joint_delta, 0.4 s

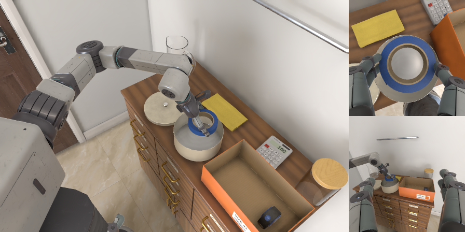R joints 43 56 -22 137 -98 37 -88, 422 -29 403, 48 87 -7, 88 -48 1, 126, tips 0 -75 146, 12 74 147, -12 74 147. L joints -20 75 35 118 -116 82 -50, 479 482 143, 42 17 -89, 37 -93 0, 102, tips 0 62 146, 12 -58 147, -12 -57 147. Torso joints 256. Camera 503 -118 924, -13 60 -79, 98 19 -2

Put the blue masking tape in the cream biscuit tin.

L476485425489443415518485t500466500i500525500m500527500
